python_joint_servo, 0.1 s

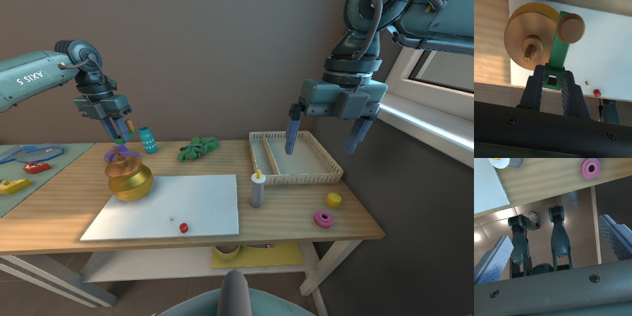R joints 130 43 -100 108 -58 98 -116, 381 -169 318, 0 0 -100, 0 -100 0, 110. L joints 108 47 -94 68 -82 103 -161, 545 352 251, 0 0 -100, -4 -100 0, 23. Torso joints 349. Base. Camera 116 -1 491, 80 -1 -60, -1 -100 0
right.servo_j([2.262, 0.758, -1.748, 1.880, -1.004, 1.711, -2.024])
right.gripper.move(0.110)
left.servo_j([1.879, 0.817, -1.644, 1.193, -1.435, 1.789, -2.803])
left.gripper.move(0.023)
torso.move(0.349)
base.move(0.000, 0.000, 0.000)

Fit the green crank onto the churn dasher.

left.servo_j([1.877, 0.835, -1.646, 1.125, -1.455, 1.798, -2.878])
left.gripper.move(0.000)
